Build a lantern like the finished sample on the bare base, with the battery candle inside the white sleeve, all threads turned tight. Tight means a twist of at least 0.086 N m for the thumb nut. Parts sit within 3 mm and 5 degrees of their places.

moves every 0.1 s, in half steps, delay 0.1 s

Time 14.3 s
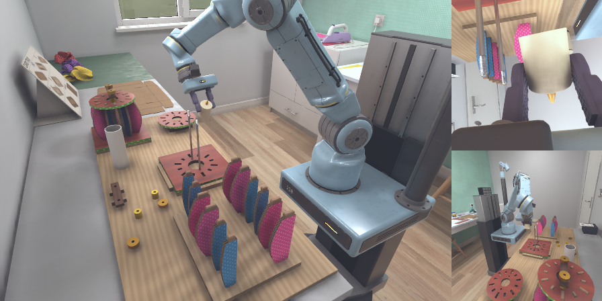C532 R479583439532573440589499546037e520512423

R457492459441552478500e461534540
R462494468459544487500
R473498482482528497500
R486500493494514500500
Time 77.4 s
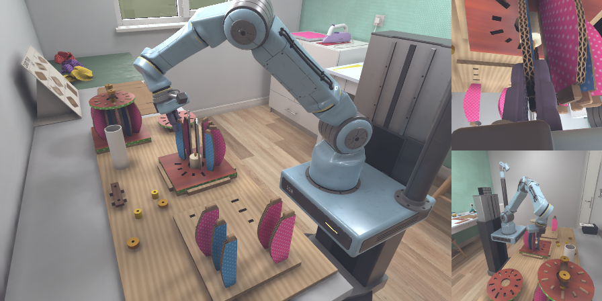C532 R462601440532593479555500584007e512520416

hold
hold
R500500500502500500508
hold
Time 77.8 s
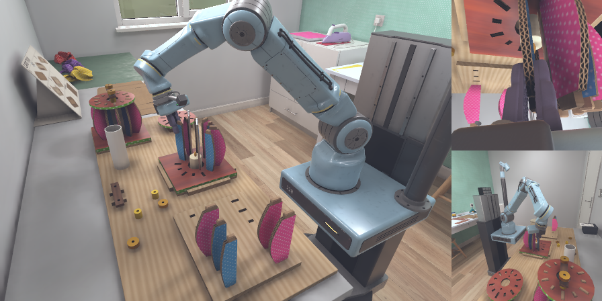C532 R462601440532593479555500584007e511520416

hold
hold
hold
R498498498
R496492496
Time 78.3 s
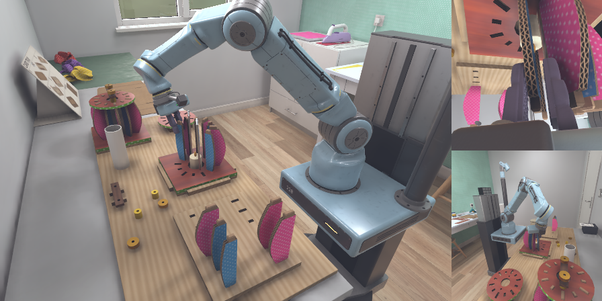C532 R462601440532593480555499584015e511520416

R498484496
R500474498
R502446494498498500500e518482497
R505420484498494500500
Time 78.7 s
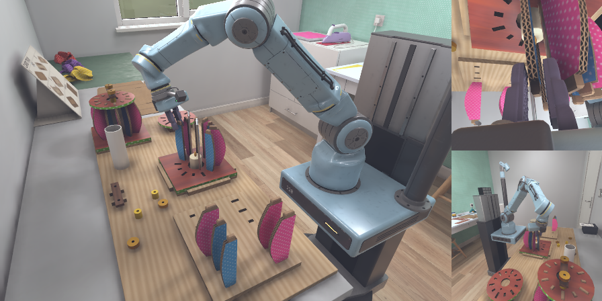C532 R462594439532593480554500584015e514517416

R515416455500484500500
R525426419500474500500
R535454394500466500500
R537484388500464498503
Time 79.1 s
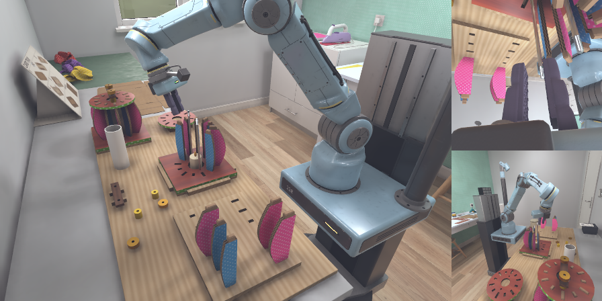C532 R467579424534593486539500592015e525509410

R538496380500462498500
R538500380500462500500
R538500380500460500500
R538500380500460498500
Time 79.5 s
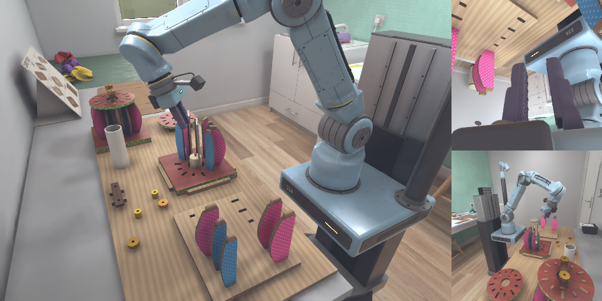C532 R475578397537593497510499600018e533506400

R538500382500462498500e525500452
R538502382500462500500e523504449
R536508382498462500500e517508451
R535516384498462500500
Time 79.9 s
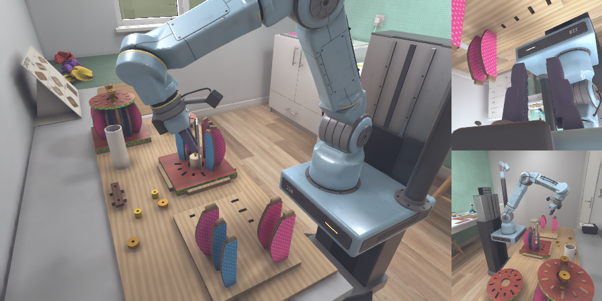C532 R483579371537592508480500598018e538506389

R535540386500464500500
R531558398500468500500
R521552427500476500500
R511532461500488500500
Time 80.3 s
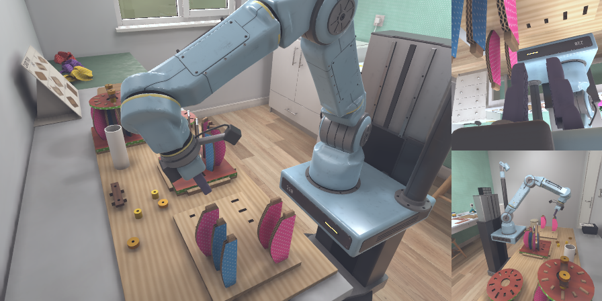C532 R490589349534592517457499591018e538512378

R505516484
hold
hold
hold
hold
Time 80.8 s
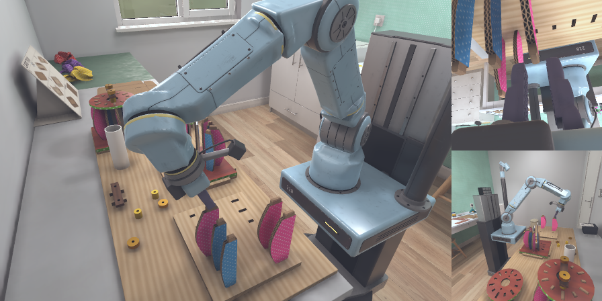C532 R490591347534592517456499590018e538513376

hold
R500510500500498500500
R500522500
R500542500
R500554502
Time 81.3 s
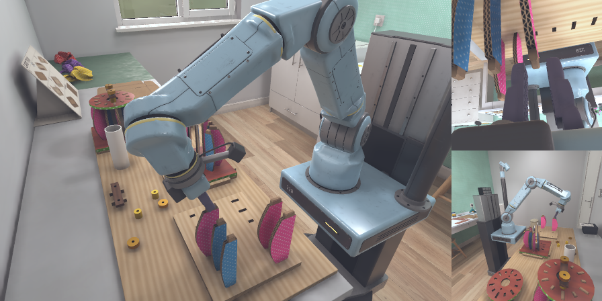C532 R490594347534592518455499589018e537514375

R500546502
R500530500500500500496
R498514502
R496504504500500500491
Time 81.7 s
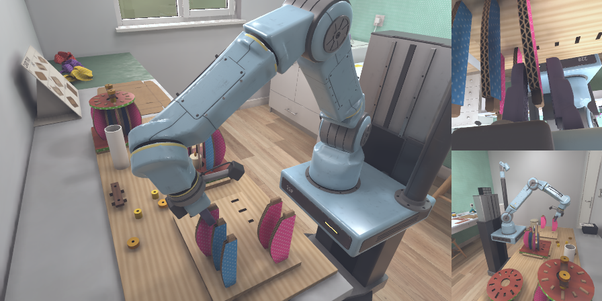C532 R490603348534592518455499589014e535517373

R498500504
hold
hold
R500498500500500500497
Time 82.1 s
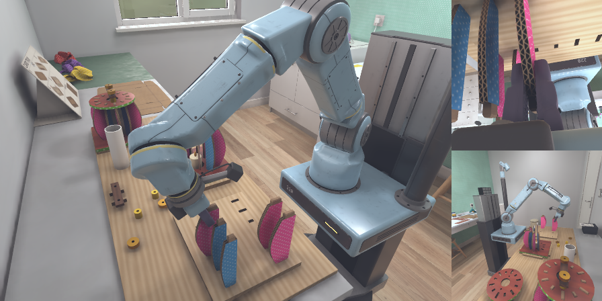C532 R490603348534592518455500590008e535517374

R500488500
R500476500
R500458504
R497448512500502500500
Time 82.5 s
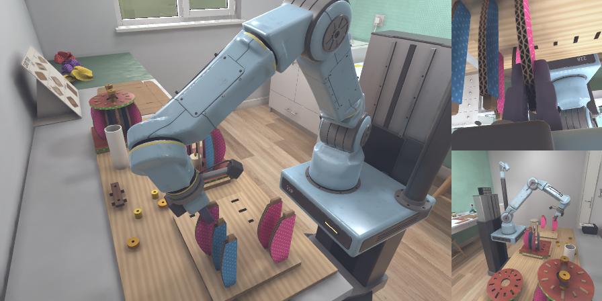C532 R490600348534592518455499590007e536515375

R488460537500508500500
R476482563500512500500
R464494590500516500500
R461498606500518500500e483492539
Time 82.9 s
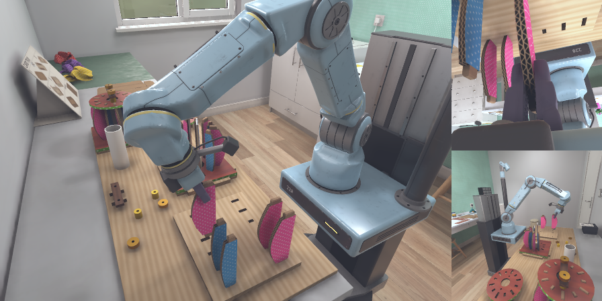C532 R486593359535592515462499592007e535511383

R459500612500520500500e479494539
R459500614500520500500
R459500612500520500500
R459500612500520500500
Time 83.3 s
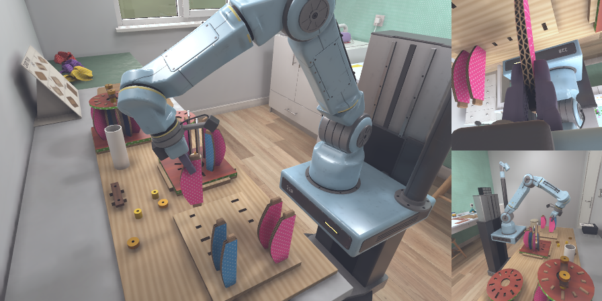C532 R477592383537592509476500597007e530510392

R457500613500520500500
R457500615500520500500
R459500610500520500500
R461502608502520500500
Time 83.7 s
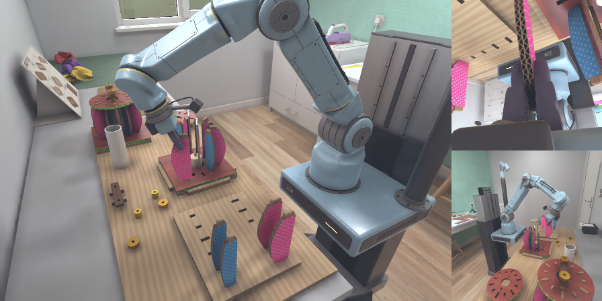C532 R468592409538592503491500600007e522513403

R461506606502518500500
R464508594500516500500
R476516565500512500500
R488520535e479520511
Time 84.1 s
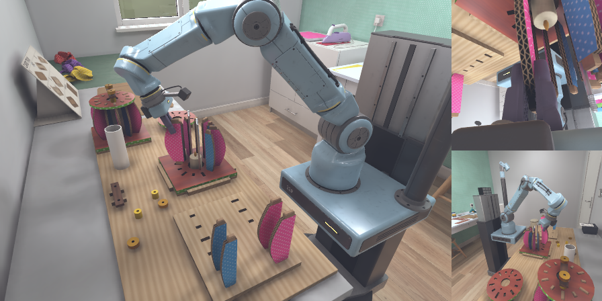C532 R460594430539592499505500600007e513519412

R495512512
hold
R500500500
hold
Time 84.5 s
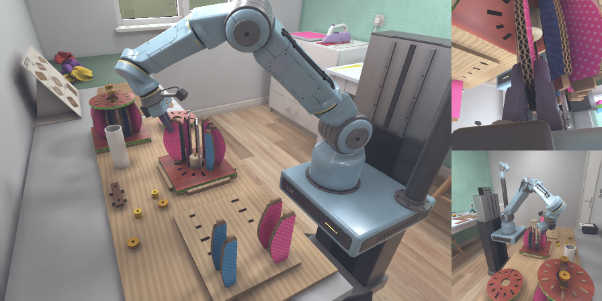C532 R459596433539592498506499600007e512520412

hold
hold
R500504500500502500500
R498510500
R498512500
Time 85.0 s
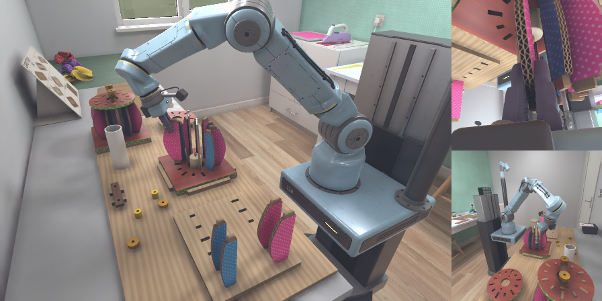C532 R459597433539592498507499600007e512520412

R500512500
R502514500
R500514500
R500510500
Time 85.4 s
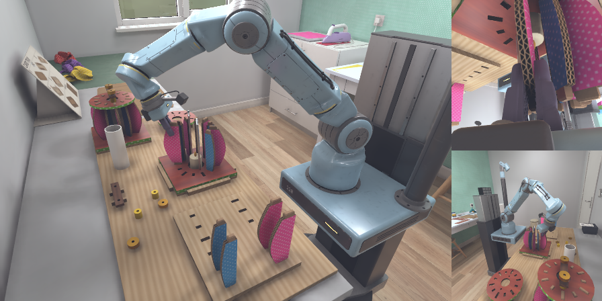C532 R459600433539592498507499600007e511521412

R500508500
hold
hold
hold
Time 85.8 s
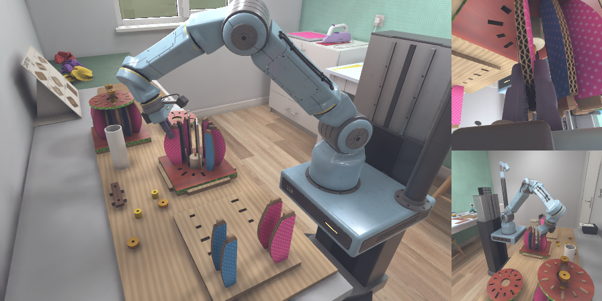C532 R459601433539592498507499600007e510522412

R500502500500500500507
hold
hold
hold
R500496498
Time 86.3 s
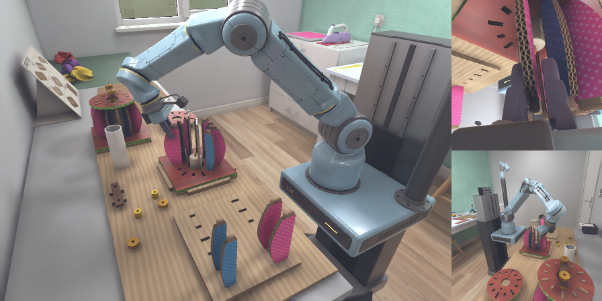C532 R459601433539592498507499600014e510522412

R500494496
R500490496
R498482498
R500464500
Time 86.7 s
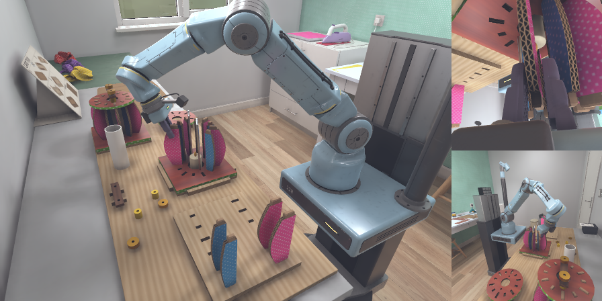C532 R459600432539592498507499600014e511521412

R500438498
R507428484500498502500
R517440461500494500500
R526462432500488500500
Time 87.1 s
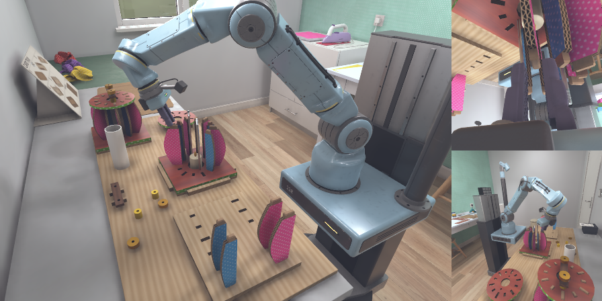C532 R460587430538593498506499600014e517515411

R536482406500484500500
R543496393500482498503
R543500389500482498500
R543500389500482500500e539484450
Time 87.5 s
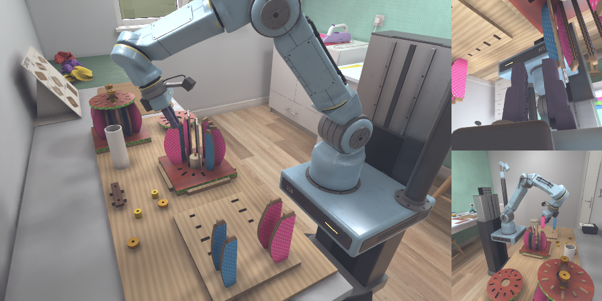C532 R468583409538592503493499600017e527510402

R543500391500482500500
R543500389500482500500
R543500389498482500500
R543500389498484500500
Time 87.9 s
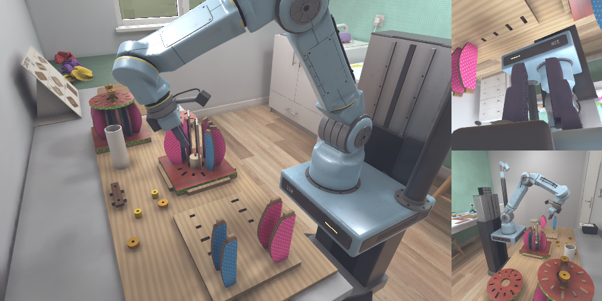C532 R477583384537592509480499598017e534508392

R543500387500482500503
R541500390500482500500
R543502391500482500500
R543512391500482500500
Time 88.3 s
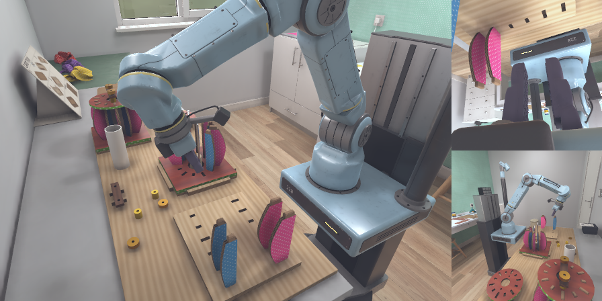C532 R487583360536592513466500594017e539509383

R539528398500484500503
R529534422500488500503e505526450
R519530453498494498500
R509520479498498500500
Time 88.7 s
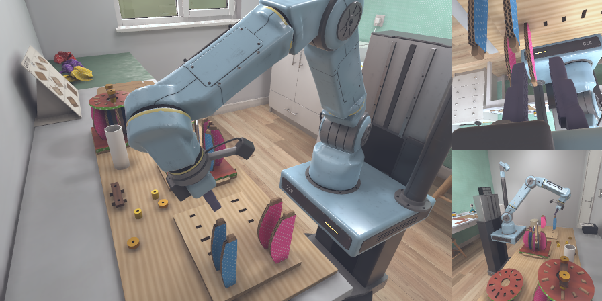C532 R495589340534592518456499590020e540514373

R502510494
hold
hold
hold
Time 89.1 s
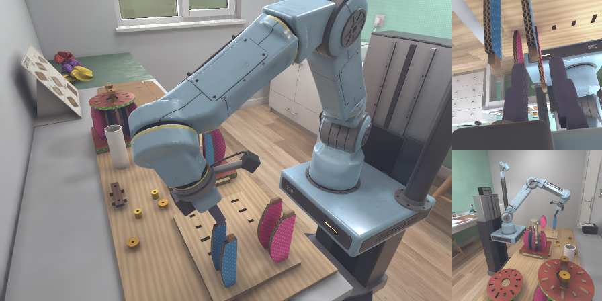C532 R495591338534592517456500590020e540514373

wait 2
R500510500
R500524500
R500542500
R500554500
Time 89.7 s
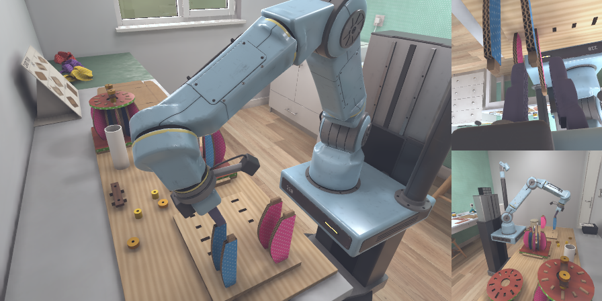C532 R495594338534592517456500590020e539516371

R500548500
R498530500500498500494
R498512504
R498504506500500500487
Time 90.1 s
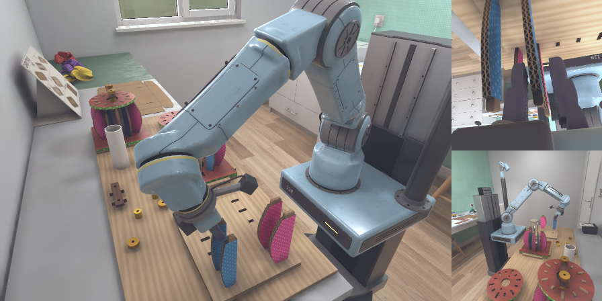C532 R495603338534592517455500589018e537518369

hold
hold
hold
R500498500500500500497
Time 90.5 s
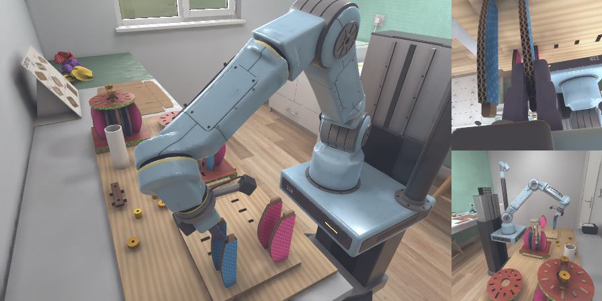C532 R495603339534592517456500590007e537518370

R500488500
R500476500
R498458502
R495448512
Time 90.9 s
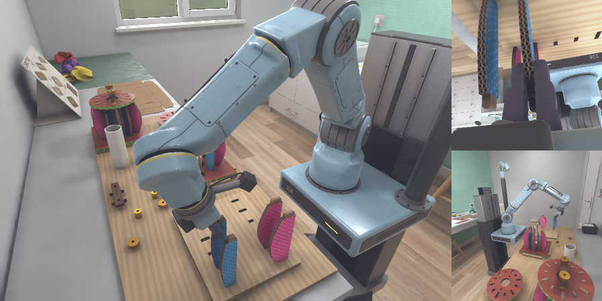C532 R495600339534592517456500590007e538516371

R485460539
R474482566
R464496592
R461500608
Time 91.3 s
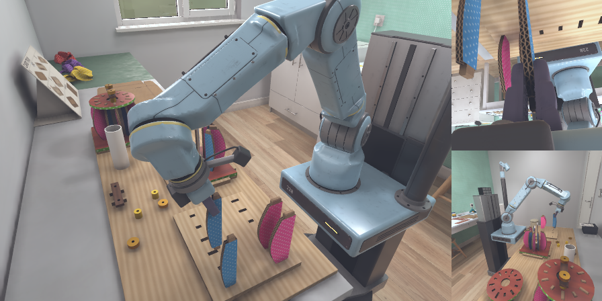C532 R490593350534592517456500590007e537512379

R457500615
R454500617e481492539
R457500613
R457500611
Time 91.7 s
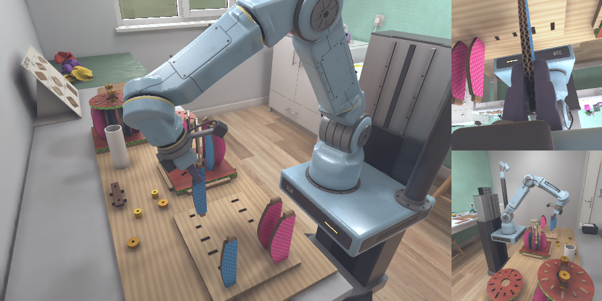C532 R481593375534592517456500590007e533510388

R455500615
R457500611
R457500613
R459500612
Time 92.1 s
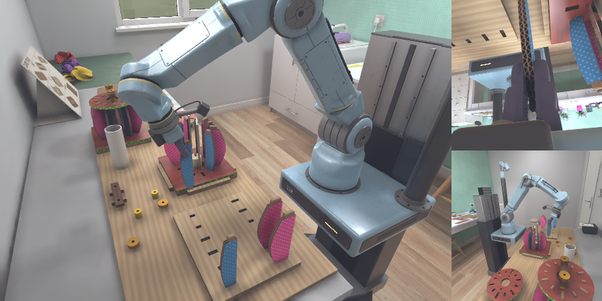C532 R472593400534592517456500590007e526511398

R459504608
R464508594
R476516565
R486520537
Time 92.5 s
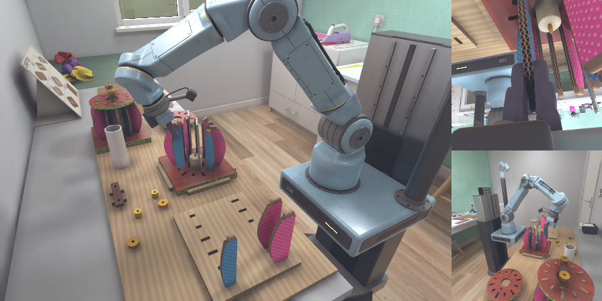C532 R463594423534592517456500590007e519514406

R493512512
hold
hold
hold
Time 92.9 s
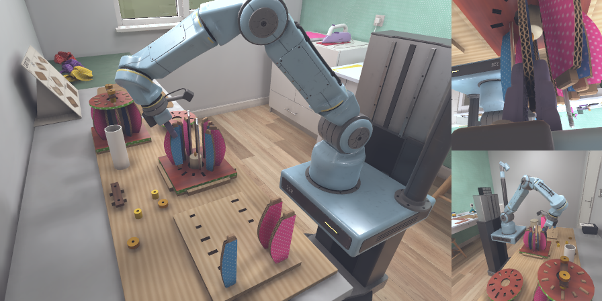C532 R462596426534592518455499590007e518515407

R500504500
R500510500
R500512500
R500512500
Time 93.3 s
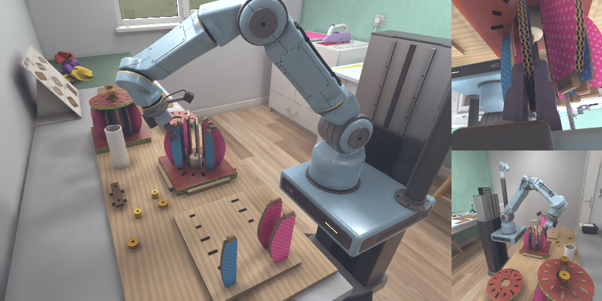C532 R462598426534592518455499590007e517516406

R500514500
R500514500
R500510500
R502508500
